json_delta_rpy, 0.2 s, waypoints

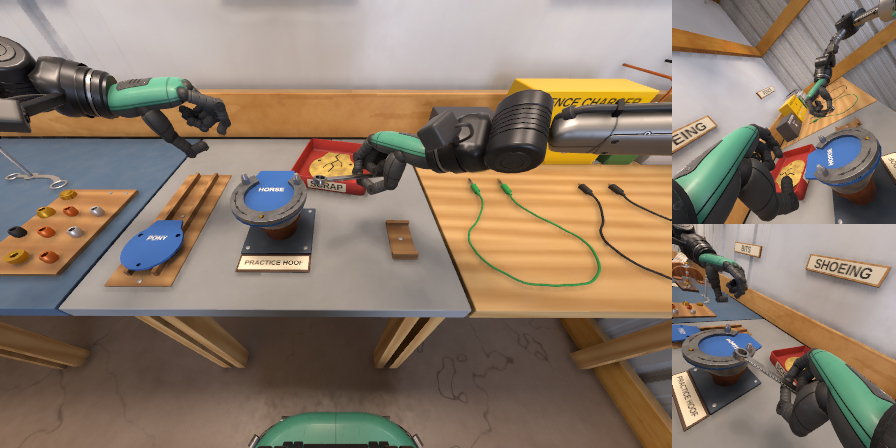R 504 -44 125, 6 45 -89, 86 43 27, 0, tips 17 45 105, 19 54 110, 6 45 64, -10 43 57, -21 42 51. L 548 202 184, 17 -51 -84, -26 80 -54, 16, tips 17 -25 106, 17 -69 108, 6 -44 74, -10 -40 66, -22 -39 59. Base. Head 0 34. Camera 183 0 371, 68 0 -73, 0 -100 0

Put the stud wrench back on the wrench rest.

{"right": {"position": {"x": -3.7, "y": -19.5, "z": 5.9}, "rotation": {"roll": -6.0, "pitch": 0.4, "yaw": 8.0}, "thumb": {"thumb_x": 3.0, "thumb_y": 12.0, "thumb_z": -8.0}, "index": {"index_x": 3.8, "index_y": -16.6, "index_z": -12.8}, "middle": {"middle_x": 0.0, "middle_y": 0.0, "middle_z": 0.9}, "ring": {"ring_x": -0.1, "ring_y": 0.1, "ring_z": -0.1}, "little": {"little_x": 0.0, "little_y": 0.0, "little_z": 1.0}}, "left": {"position": {"x": 0.2, "y": -0.2, "z": 0.7}, "grip": 0.16, "thumb": {"thumb_x": 0.1, "thumb_y": -0.4, "thumb_z": 0.0}, "index": {"index_x": 0.0, "index_y": 0.0, "index_z": -0.1}, "middle": {"middle_x": 0.0, "middle_y": 0.0, "middle_z": 0.1}, "ring": {"ring_x": 0.0, "ring_y": 0.1, "ring_z": 0.0}, "little": {"little_x": 0.2, "little_y": 0.0, "little_z": -0.3}}, "base": {"forward": -0.1, "left": 0.0, "turn_left": 0.0}}
